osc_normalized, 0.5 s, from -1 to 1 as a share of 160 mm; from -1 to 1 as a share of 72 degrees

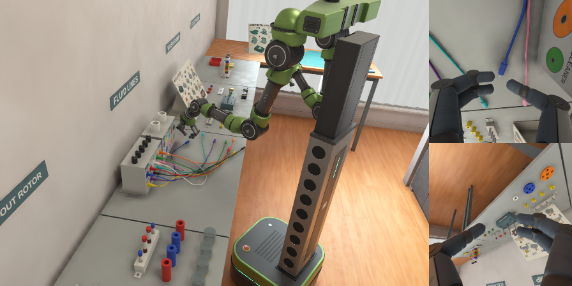R 398 -339 1087, 47 6 -88, 17 97 16, 47, tips 0 -33 130, 12 32 131, -12 31 130. L 589 216 896, 5 -11 -99, 95 30 1, 18, tips 0 18 130, 12 -17 130, -12 -17 130. Base. Camera -547 1418 1895, 52 -67 -53, -76 -65 7

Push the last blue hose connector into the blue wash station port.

[0.000, 0.000, 0.000, 0.000, 0.000, 0.000, 0.25, 0.000, 0.000, 0.000, 0.000, 0.000, 0.000, 0.000, 0.000, 0.000, -0.003, -0.058, 0.010, -0.072, 0.036, 0.390, 0.72, 0.000, 0.000, 0.000, 0.000, 0.000, 0.000, 0.000, 0.000, 0.000, 0.000, 0.000, 0.000]
